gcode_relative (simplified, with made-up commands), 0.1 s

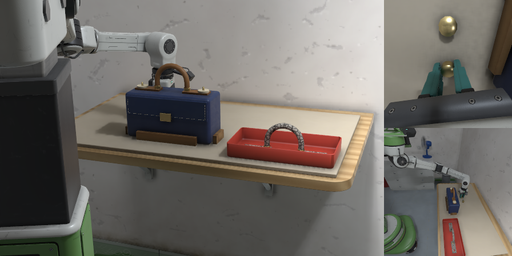R 855 -227 27, 0 0 -100, -97 24 0, 24. Base. Camera -962 -239 595, 95 -4 -32, -5 -100 -3

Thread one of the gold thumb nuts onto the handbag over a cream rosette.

G91 G1 X-0.2 Y0.5 Z15.5 A0.0 B0.0 C0.5 S0.1
